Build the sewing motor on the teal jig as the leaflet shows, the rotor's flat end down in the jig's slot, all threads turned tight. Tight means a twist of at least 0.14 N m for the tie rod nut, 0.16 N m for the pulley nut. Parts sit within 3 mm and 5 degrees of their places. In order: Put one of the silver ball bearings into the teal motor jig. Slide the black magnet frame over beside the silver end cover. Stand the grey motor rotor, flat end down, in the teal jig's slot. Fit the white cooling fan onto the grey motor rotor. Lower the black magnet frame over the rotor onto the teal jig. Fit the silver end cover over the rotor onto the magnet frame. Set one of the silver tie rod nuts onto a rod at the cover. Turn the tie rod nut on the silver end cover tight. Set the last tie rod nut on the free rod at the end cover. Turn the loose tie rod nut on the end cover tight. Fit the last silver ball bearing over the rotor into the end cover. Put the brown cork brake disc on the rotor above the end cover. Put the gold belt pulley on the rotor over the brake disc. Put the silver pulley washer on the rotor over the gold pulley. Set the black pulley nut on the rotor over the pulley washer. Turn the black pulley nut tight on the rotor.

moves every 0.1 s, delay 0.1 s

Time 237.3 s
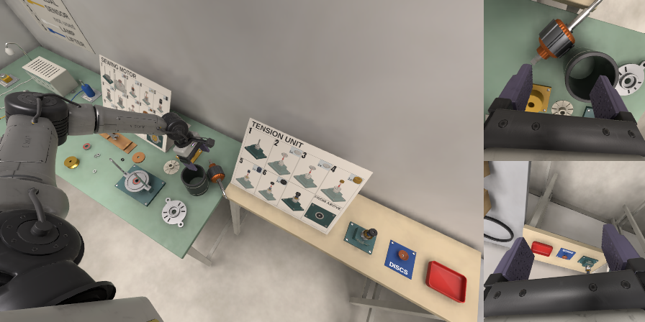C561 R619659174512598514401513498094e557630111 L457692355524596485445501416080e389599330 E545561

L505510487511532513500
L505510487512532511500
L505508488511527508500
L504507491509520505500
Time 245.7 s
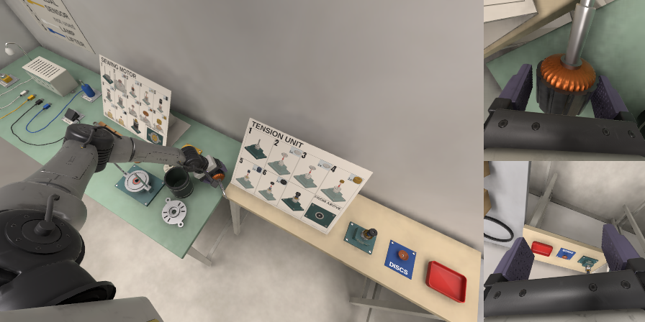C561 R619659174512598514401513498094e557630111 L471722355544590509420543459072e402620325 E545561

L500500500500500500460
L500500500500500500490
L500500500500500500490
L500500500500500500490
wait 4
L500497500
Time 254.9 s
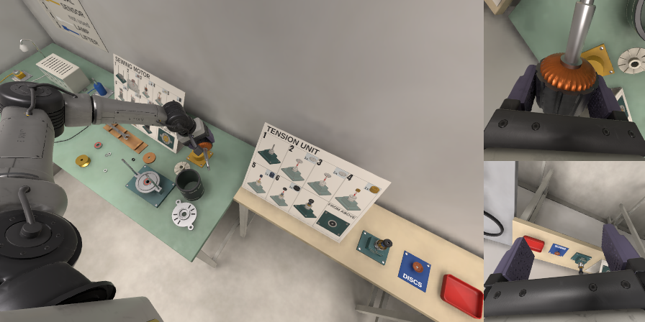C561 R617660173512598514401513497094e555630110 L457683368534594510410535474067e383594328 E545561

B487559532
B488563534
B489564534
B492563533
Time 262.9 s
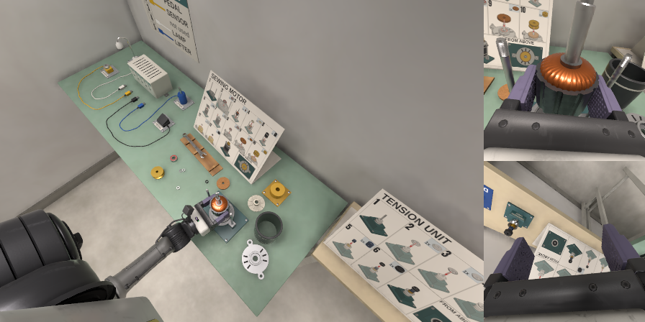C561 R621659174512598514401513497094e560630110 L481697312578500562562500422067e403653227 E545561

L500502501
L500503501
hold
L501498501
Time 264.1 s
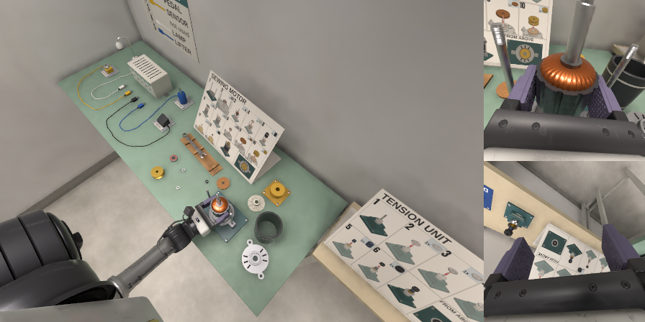C561 R621659174512598514401513497094e560630110 L481698312578500562562500422067e405654228 E545561

hold
L500501501
L500505501
L500506501
L500505501
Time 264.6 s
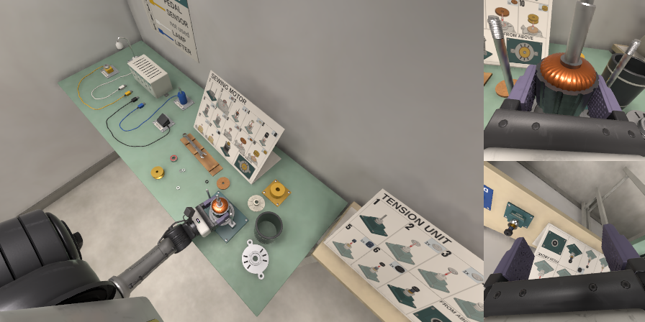C561 R621659174512598514401513497094e560630110 L481701312578500562562500422067e406654228 E545561

L500505501
L500503501
L501502501
L501502501
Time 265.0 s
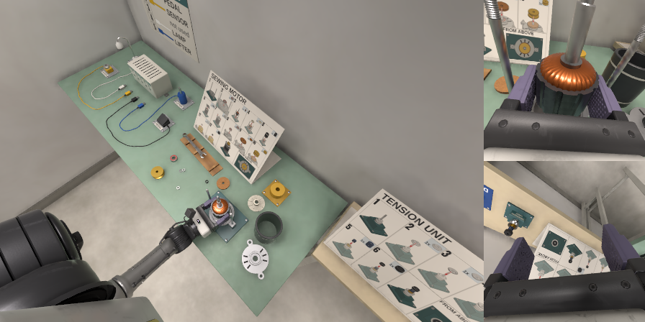C562 R621659174512598514401513497094e560630110 L481703312578500562562500422067e407655229 E545561

hold
hold
L500501500500500500510
hold
hold
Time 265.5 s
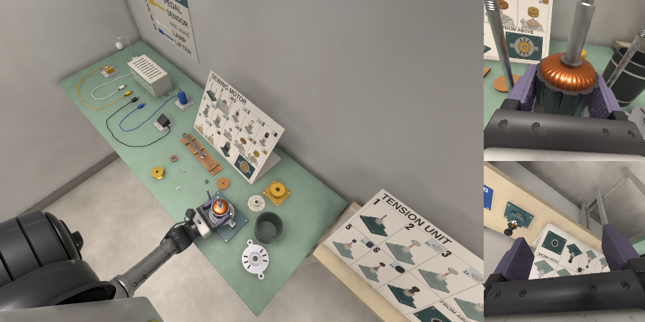C561 R621659174512598514401513497094e560630110 L481704312578499562562500422067e408655229 E545561

hold
hold
hold
L499500500
L495499496e493497498
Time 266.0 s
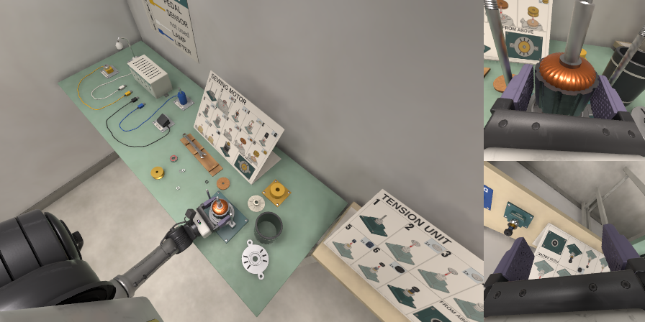C561 R621659174512598514401513497094e560630110 L481704312578499562562500422077e408655229 E545561

L489498491
L481498485
L477498483
L479498484
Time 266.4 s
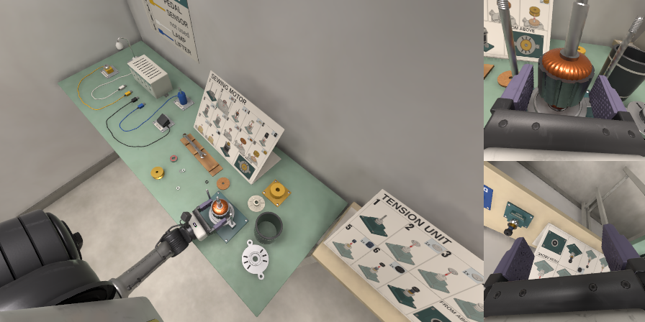C561 R621659174512598514401513497094e560630110 L476704307578500562562500422077e403652224 E545561

L484499488
L491499494
L497499498
hold
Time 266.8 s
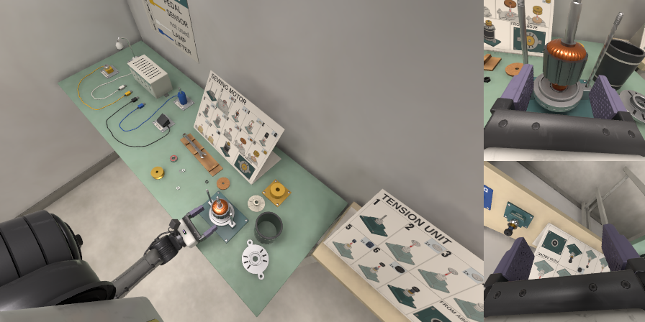C561 R621659174512598514401513497094e560630110 L470703303578500562562500422077e400650222 E545561

hold
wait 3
L501501499
hold
hold
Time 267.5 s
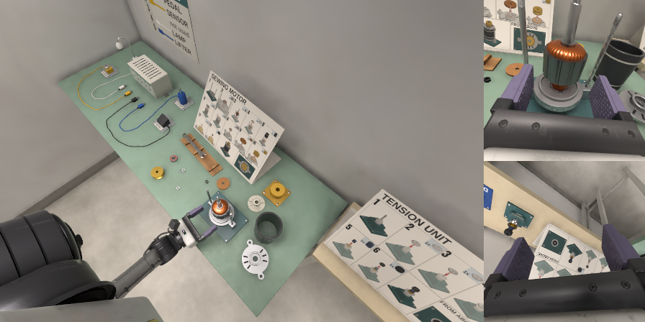C561 R621659174512598514401513497094e560630110 L470703302578500562562500422077e400650221 E545561

hold
L500486500500500500462
L501471499
L506460495499502501500
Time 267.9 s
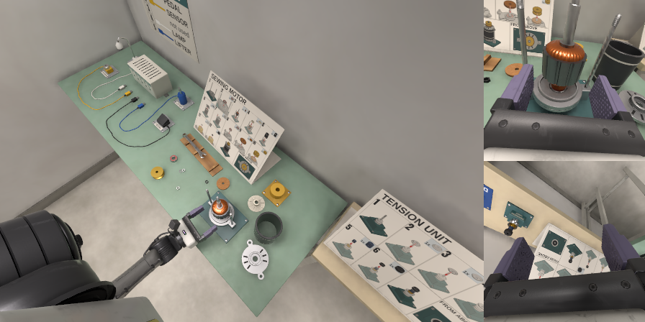C561 R621659174512598514401513497094e560630110 L470699302578500562562500422077e398648219 E545561

L514455491498505502500
L527459485498510505500
L538467480497515507500
L545473479496519508500
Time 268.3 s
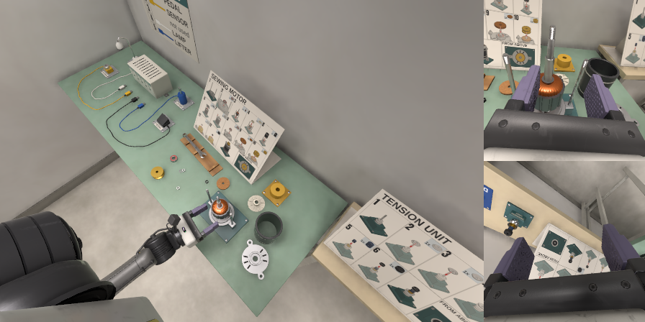C561 R621659174512598514401513497094e560630110 L479682297584506554554501416052e386643224 E545561

L547478480495521509500
L545485486496522510500
L541491493497522511500
L533496501498520511500
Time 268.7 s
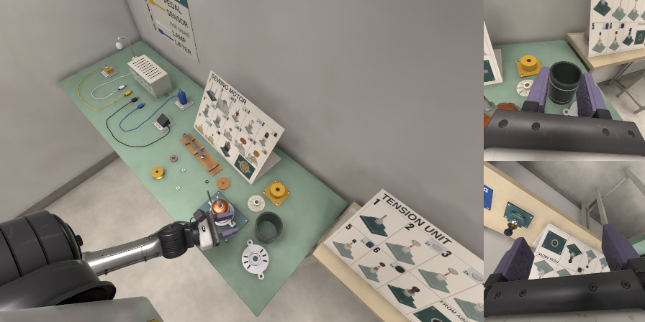C561 R621659174512598514401513497094e560630110 L498674290594521525526500403039e379641266 E545561

L524500507499518510500e522480596
L520502509500516509500
L518502512500515508500
L514504515500513507500
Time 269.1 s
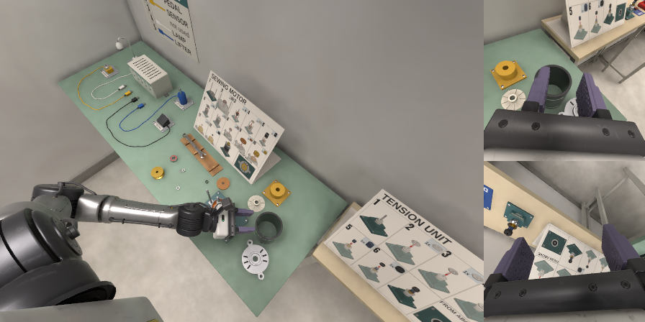C561 R621659174512598514401513497094e560630110 L509673292594535501501500400039e389632302 E545561

L510506518501512507500
L509506517501512506500
L510506518501511506500
L508510519501511506500
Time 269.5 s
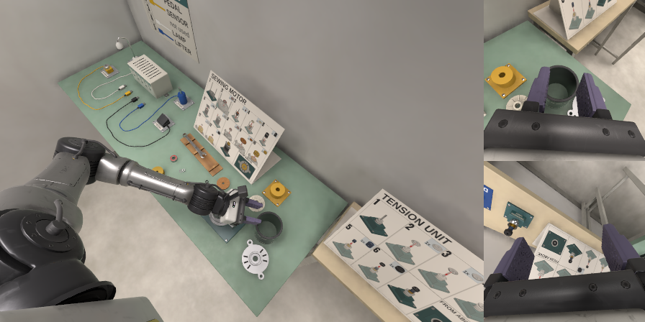C561 R621659174512598514401513497094e560630110 L513675300589543485483500401039e401620322 E545561

L506515522501511506500
L506517525502512506500
L505522526502512506500
L503533528502511506500e539488514
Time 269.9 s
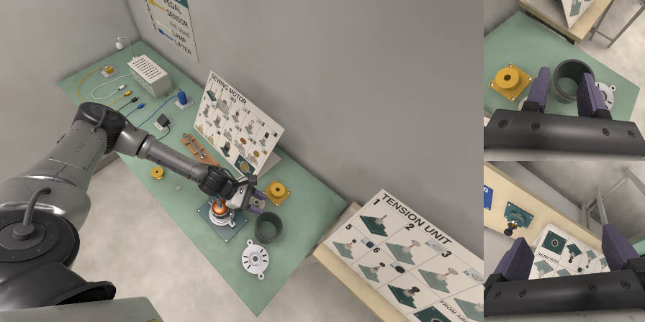C561 R621659174512598514401513497094e560630110 L516682309581551472467500406039e417607335 E545561

L501544526502510506500e537505504
L501550521502509505500
L501548517502506504500
L499540510502503502500
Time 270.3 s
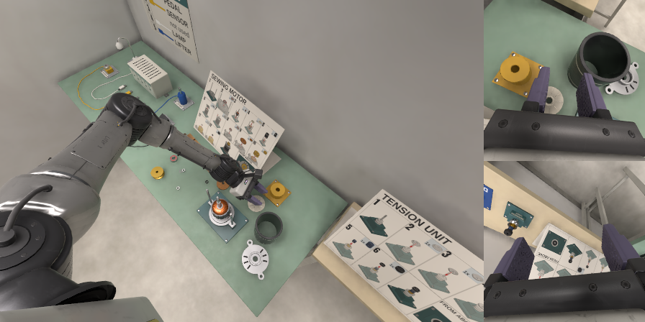C561 R621659174512598514401513497094e560630110 L517701320572558462454500411039e431613334 E545561

L499529505501501501500
L499515502
hold
hold
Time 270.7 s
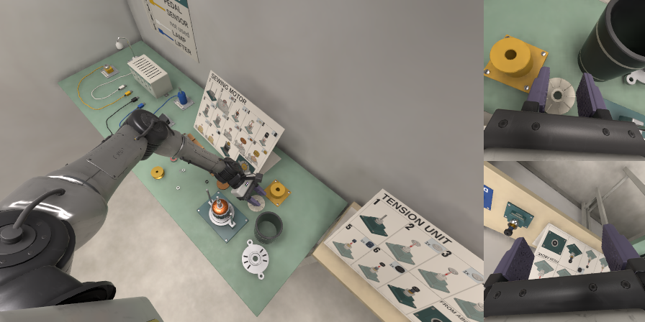C561 R621659174512598514401513497094e560630110 L516711322571559461452500412039e434619331 E545561

hold
L500511500
L500521501501501501500
L499525500
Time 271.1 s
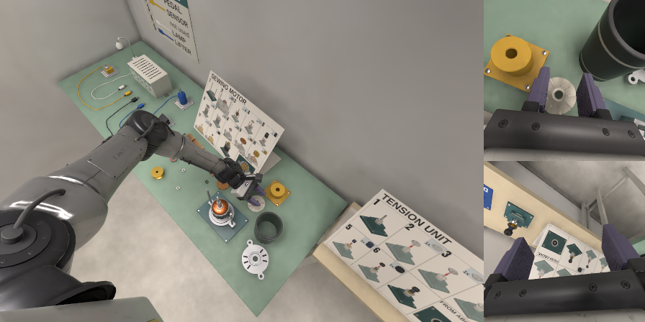C561 R621659174512598514401513497094e560630110 L516714323571559461452500412039e436622329 E545561

L500521500500500500500
L499515500
L500508500
hold
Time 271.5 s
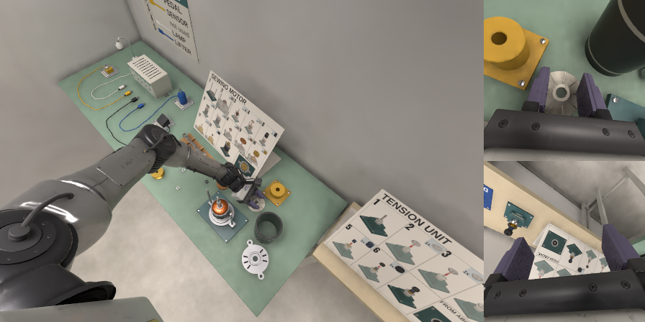C561 R621659174512598514401513497094e560630110 L516722322570559461451500413039e439627325 E545561

hold
L500500500500500500461
hold
hold
hold
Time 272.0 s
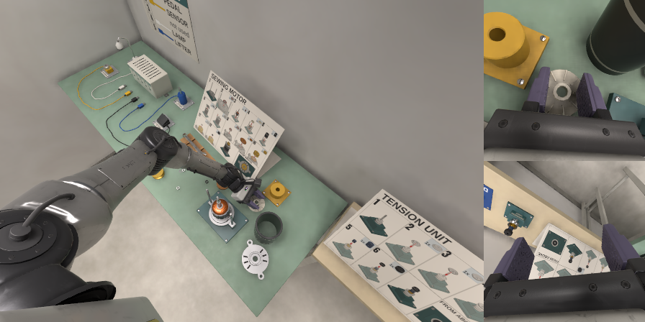C561 R621659174512598514401513497094e560630110 L516722323570560461452500413030e439627325 E545561

hold
hold
hold
hold
L500488500
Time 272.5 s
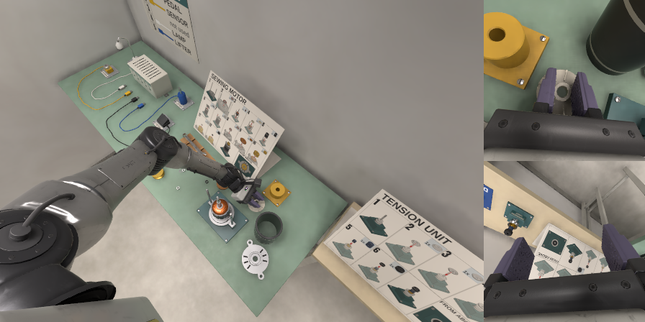C561 R621659174512598514401513497094e560630110 L516722323570560461451500413024e439627325 E545561

L500475500e491479516
L500464502e488470521
L500458501e486466521
L500455499
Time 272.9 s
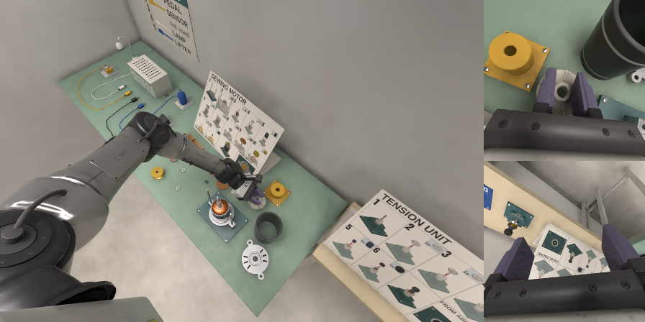C561 R621659174512598514401513497094e560630110 L516708323570560461452500412024e434616333 E545561

L500453499
L500454500
L500455500
L501463500
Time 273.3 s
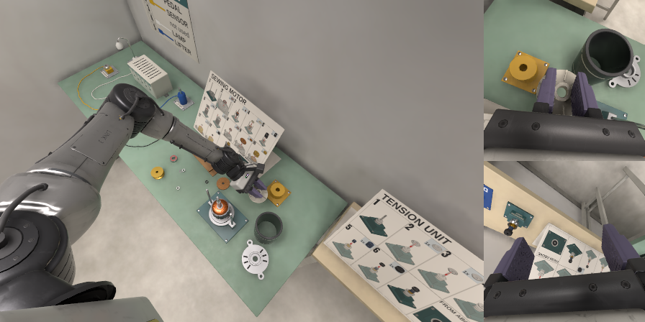C561 R621659174512598514401513497094e560630110 L516688322570560461452500412024e428601340 E545561

L501473500
L501485499
hold
hold
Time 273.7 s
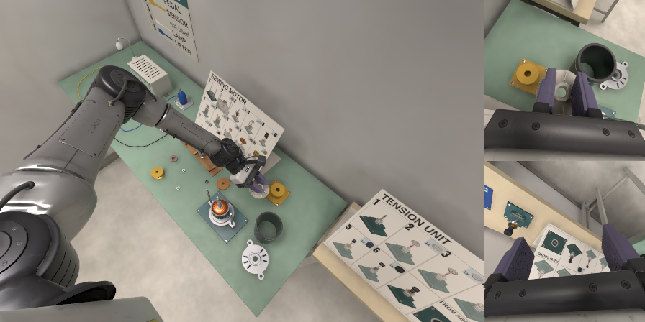C561 R621659174512598514401513497094e560630110 L516681322570560461452500413024e427595342 E545561

hold
B500500505
B500499518
B500499535
L499500501 B500498550
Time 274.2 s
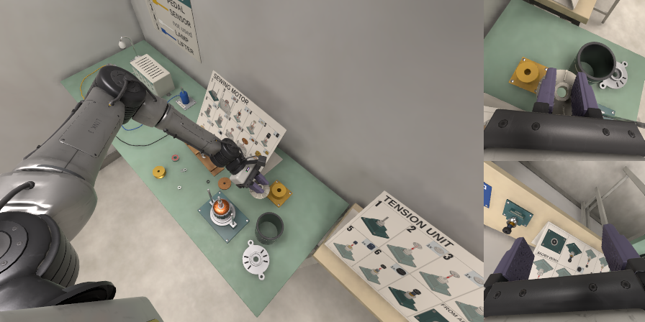C561 R622659178512598514401513494094e564630114 L514681323571560463454500411024e421595339 E545561

B500498560
B500498561
B500498554
B500499541
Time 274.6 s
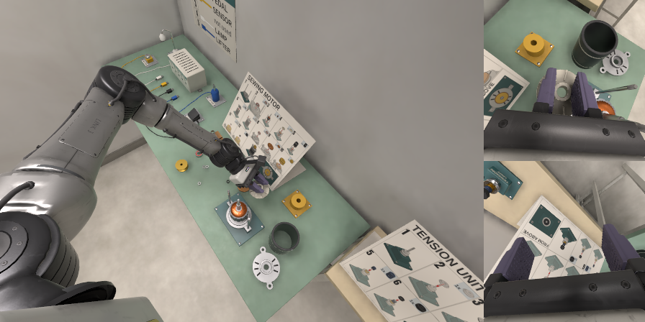C562 R622659182512598514401513495094e564630118 L514681328571560462453500412024e422595344 E545561

B500500523
hold
hold
hold
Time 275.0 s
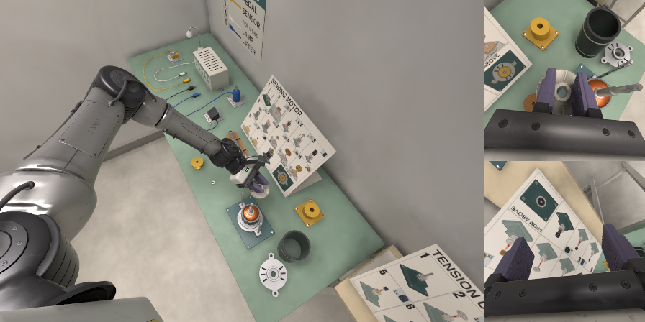C561 R620659174512598513401512498094e558629111 L517681324570560460450500413024e428594344 E545561

hold
hold
L493490502500498500500
L485481503500495500500
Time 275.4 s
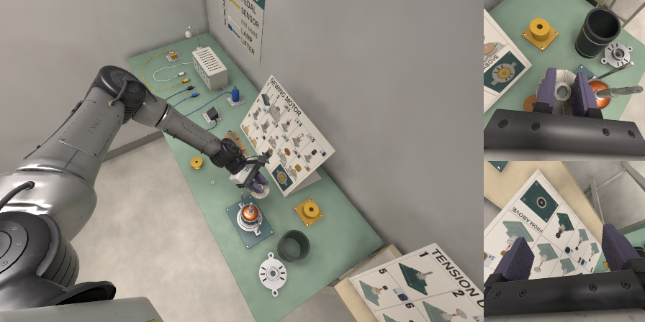C561 R620659175512598514401513498094e558629111 L517680324570560460451500413024e426593344 E545561

L474476505500491500500
L468475503500487500500
L467478497500485500500
L471482490500485499500
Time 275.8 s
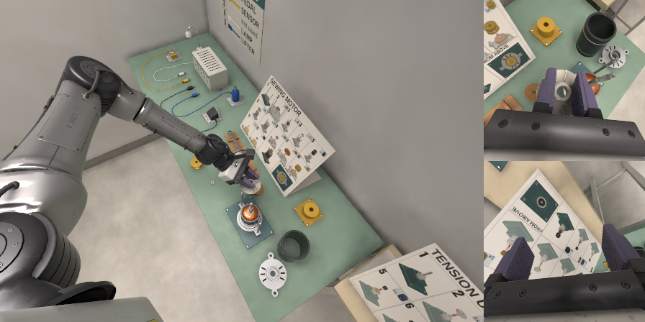C561 R620659175512598514401513498094e558629111 L505670325575560472465500406024e408586342 E545561

L477486481500484499500
L483487476499484500500
L489489474500486500500
L494491475500489499500
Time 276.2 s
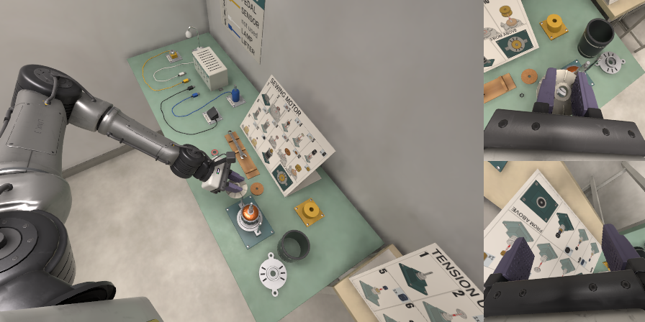C561 R620659174512598514401513498094e558629111 L496664317580560490488500401024e393590334 E545561

L498494478500492499500
L500496483500494500500
L501498490500496500500
L500499495
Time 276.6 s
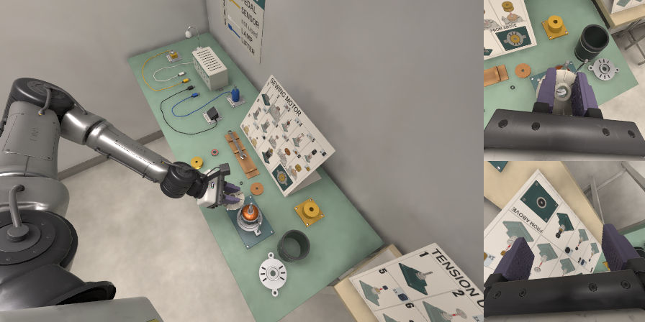C561 R620659175512598514401513498094e558629111 L495661308580559500499500400024e391593332 E545561

hold
hold
hold
L513502500
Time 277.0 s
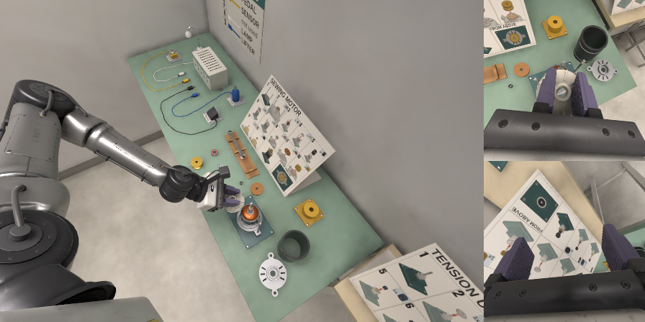C561 R620659175512598514401513498094e558629111 L495661307581559500500500400024e391594332 E545561

L526503500
L532504499
L528505499
L518506500
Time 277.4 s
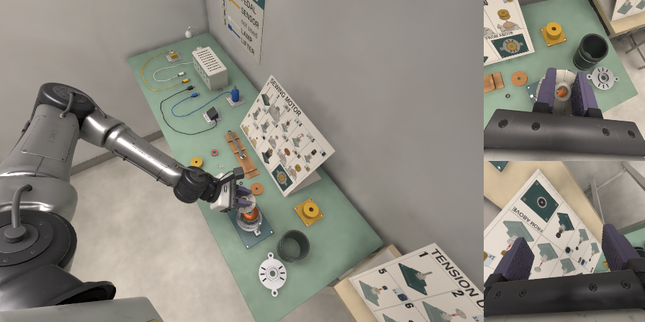C561 R620659175512598514401513498094e558629111 L506663307581559500500500400024e402599336 E545561

L511505500
L504505500
L501505500
L500505500
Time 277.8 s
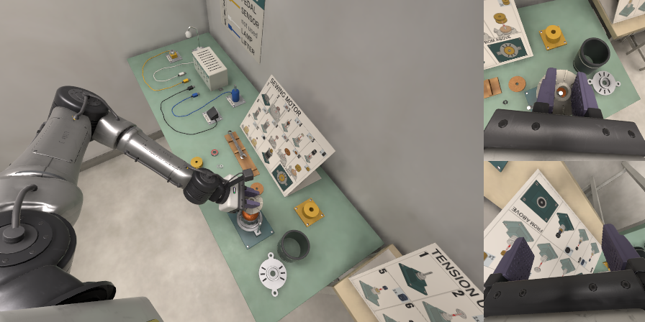C561 R620659175512598514401513498094e558629111 L509665307581559500500500400024e405602336 E545561

L500506500
L500509500
L500512500
L500518499
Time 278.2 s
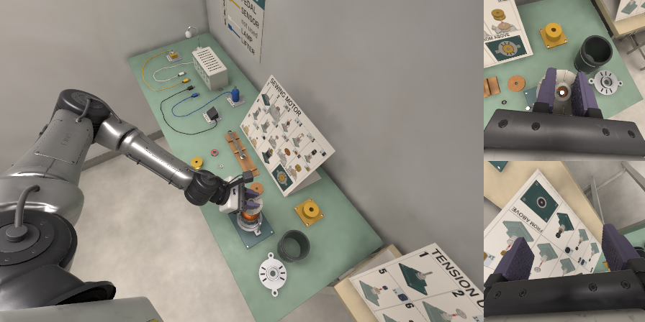C561 R620659175512598514401513498094e558629111 L510669307581559500500500400024e405604335 E545561

L500522500
L500521500
L499519500
L499520501
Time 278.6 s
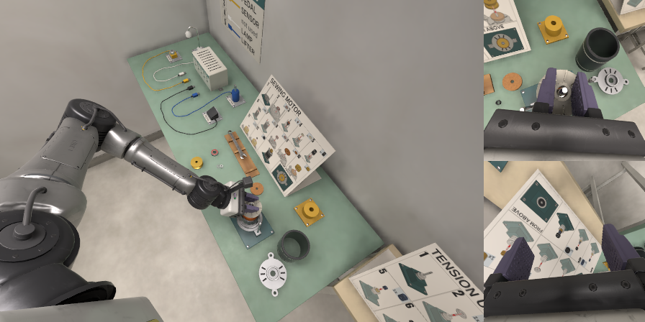C561 R620659175512598514401513498094e558629111 L510678307581559500500500400024e406610333 E545561

L500523500
L500521500
L500515500
L500510500
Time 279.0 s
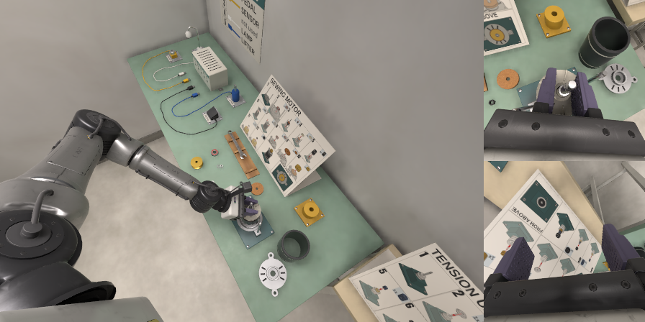C561 R620659175512598514401513498094e558629111 L509686307581559500500500400024e407615330 E545561

L500507500
hold
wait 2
L500500500500499500510
hold
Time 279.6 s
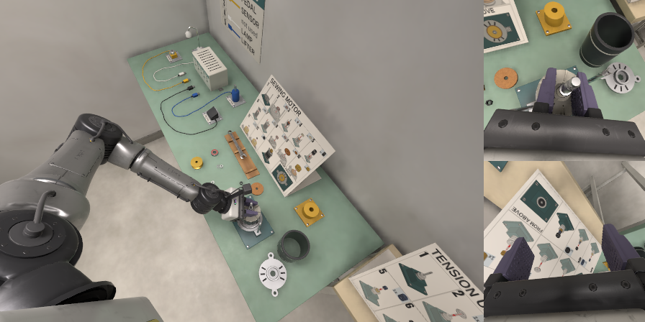C561 R620659175512598514401513498094e558629111 L510688307581559500500500400024e407617329 E545561

L500500500500500500500
hold
L500496500
L500489500
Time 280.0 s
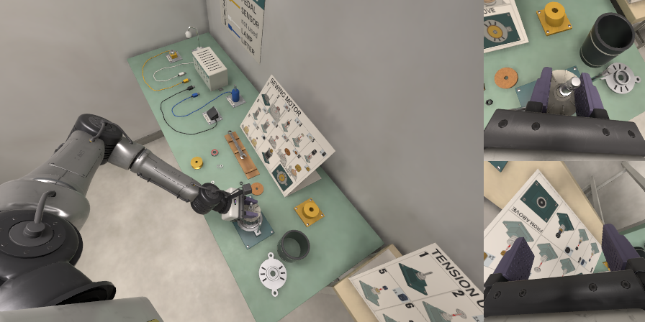C561 R620659175512598514401513498094e558629111 L510688307581559500501500400034e407616330 E545561

L500482500
L500477501
L500475500
L500473500
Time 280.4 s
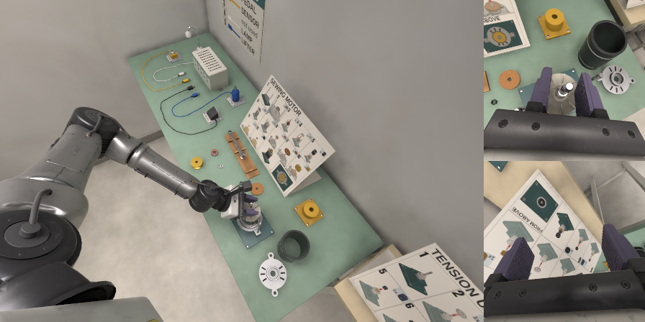C561 R620659175512598514401513498094e558629111 L509680307581559501501500400034e406610333 E545561

L500479500
L500490500
hold
hold
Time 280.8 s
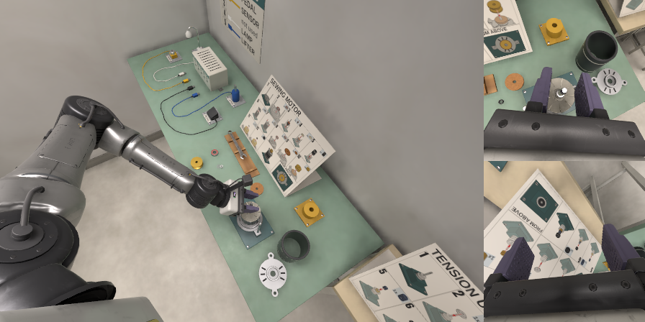C561 R620659175512598514401513498094e558629111 L509673308581559501501500400034e405607334 E545561

hold
L506493491500500500540
L514487480500499498540
L522486470500496494540
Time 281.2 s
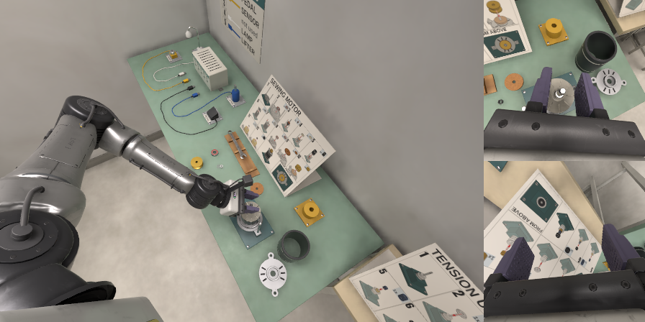C561 R620659175512598514401513498094e558629111 L511671305581559501501500400034e408608335 E545561

L525489464500492490540
L525497466501488486540
L523505471502484482540
L520512474504483480540
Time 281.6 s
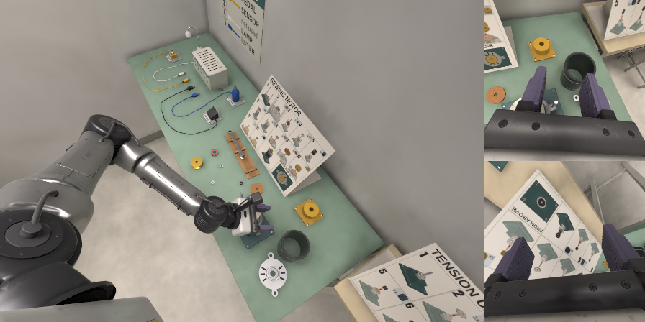C561 R620659175512598514401513498094e558629111 L522668291588545513514500401056e414628324 E545561

L518518475505483480534
L516525477506484481500
L515532478507485482500
L512539481506488486500
